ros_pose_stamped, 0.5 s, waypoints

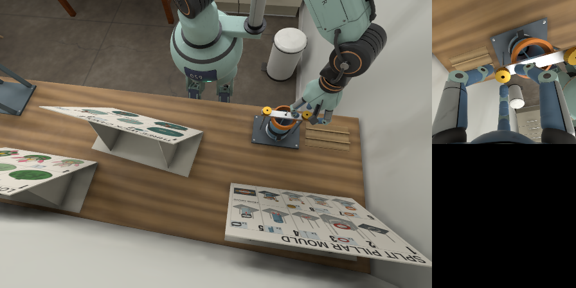R 294 407 167, 0 0 -100, -74 -67 0, 43, tips 0 -30 147, 26 15 147, -26 14 147. Base. Camera 628 203 731, -32 -11 -94, -16 99 -6
pose: {position: {x: 0.2936, y: 0.4071, z: 0.1668}, orientation: {x: 0.915, y: -0.404, z: 0.003, w: 0.000}}
gripper: {position: 0.0433}
thumb: {thumb_x: 0.0000, thumb_y: -0.0297, thumb_z: 0.1467}
index: {index_x: 0.0261, index_y: 0.0147, index_z: 0.1467}
middle: {middle_x: -0.0255, middle_y: 0.0144, middle_z: 0.1469}
base: {forward: 0.0000, left: 0.0000, turn_left: 0.000}

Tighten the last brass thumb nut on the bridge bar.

pose: {position: {x: 0.2952, y: 0.4074, z: 0.1650}, orientation: {x: 0.912, y: -0.410, z: 0.003, w: 0.000}}
gripper: {position: 0.0275}
thumb: {thumb_x: 0.0000, thumb_y: -0.0236, thumb_z: 0.1468}
index: {index_x: 0.0214, index_y: 0.0123, index_z: 0.1467}
middle: {middle_x: -0.0217, middle_y: 0.0130, middle_z: 0.1470}
